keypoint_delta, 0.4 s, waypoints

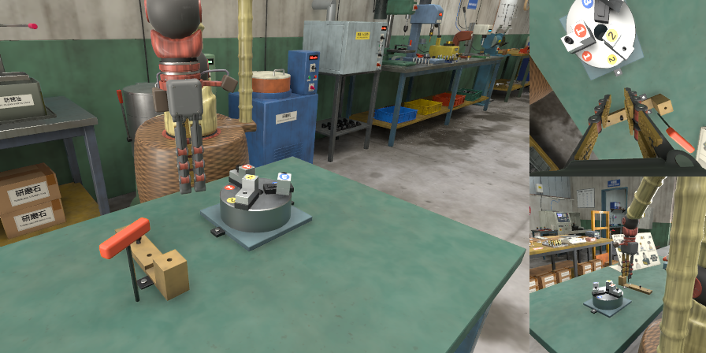R -132 260 568, 2 100 -2, 34 -2 -94, 28. Camera 388, 1 41 91, 100 -2 0

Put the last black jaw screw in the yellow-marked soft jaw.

R410546459504501500489501496
